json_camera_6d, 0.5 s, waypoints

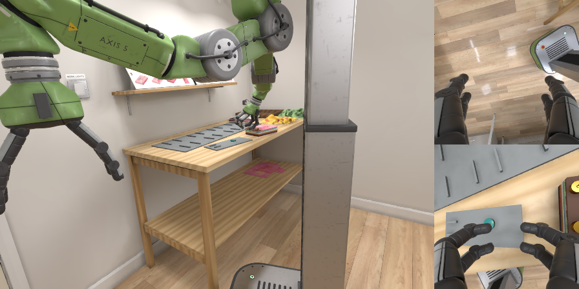R 148 -92 1308, -35 85 39, 79 4 62, 43, tips 19 -30 131, 18 29 131, -18 29 131, -18 -29 131. L -233 59 353, 7 96 25, 79 -21 57, 126, tips 18 74 147, 18 -74 147, -18 -74 147, -18 74 147. Base. Camera 324, -7 -96 -25
{"right": {"position": [0.148, -0.092, 1.308], "rotation": [-0.507, -0.526, 0.683, 0.786, 0.043, 0.617], "gripper": 0.043, "thumb": [0.019, -0.030, 0.131], "index": [0.018, 0.029, 0.131], "middle": [-0.018, 0.029, 0.131], "ring": [-0.018, -0.029, 0.131]}, "left": {"position": [-0.233, 0.059, 0.353], "rotation": [-0.604, -0.159, 0.781, 0.793, -0.210, 0.571], "gripper": 0.126, "thumb": [0.018, 0.074, 0.147], "index": [0.018, -0.074, 0.147], "middle": [-0.018, -0.074, 0.147], "ring": [-0.018, 0.074, 0.147]}, "base": [0.000, 0.000, 0.000]}

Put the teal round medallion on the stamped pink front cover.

{"right": {"position": [0.096, -0.068, 1.286], "rotation": [-0.728, -0.671, 0.141, 0.405, -0.255, 0.878], "gripper": 0.042, "thumb": [0.019, -0.029, 0.131], "index": [0.018, 0.029, 0.131], "middle": [-0.018, 0.029, 0.131], "ring": [-0.018, -0.029, 0.131]}, "left": {"position": [-0.233, 0.060, 0.353], "rotation": [-0.604, -0.159, 0.781, 0.793, -0.211, 0.571], "gripper": 0.126, "thumb": [0.018, 0.074, 0.147], "index": [0.018, -0.074, 0.147], "middle": [-0.018, -0.074, 0.147], "ring": [-0.018, 0.074, 0.147]}, "base": [0.000, 0.000, 0.000]}
